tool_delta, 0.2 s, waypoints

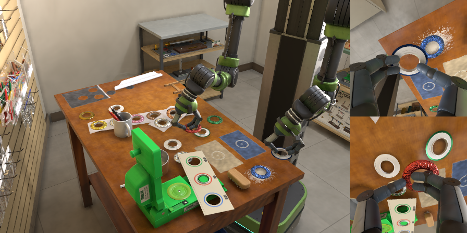R 57 749 1108, 6 100 3, 93 -7 36, 10, tips 0 -14 130, 12 13 131, -12 13 131. L 403 748 953, 1 100 -1, -100 1 -3, 31, tips 0 24 129, 12 -24 131, -12 -23 131. Base. Camera 827, 1 53 85, 100 -1 0

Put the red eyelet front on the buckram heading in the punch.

R435485497500500490490t500503499i500497498m500497498 L500500500500500500485t500496498i500504499m500502499 B500500500
